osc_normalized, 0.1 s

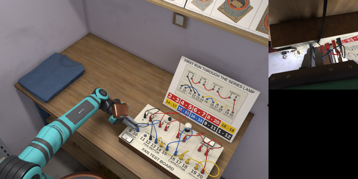R 347 -290 83, -33 -82 -47, 93 -38 0, 11. Camera -350 -359 1153, 66 6 -75, 9 -100 -1

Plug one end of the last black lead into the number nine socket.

[0.008, 0.011, 0.001, 0.000, 0.000, 0.000, 0.84]
